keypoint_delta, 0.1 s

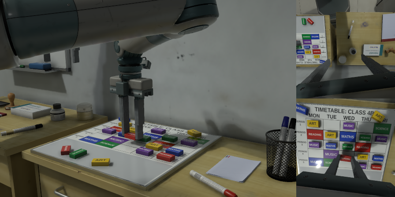R -55 312 941, 0 100 0, 76 0 -65, 43. L -322 114 1227, 0 100 0, -88 0 48, 128. Base. Camera 1107, -1 22 98, 100 3 0

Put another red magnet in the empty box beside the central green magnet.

R506502500501500494499500506 L500500500 B500500500
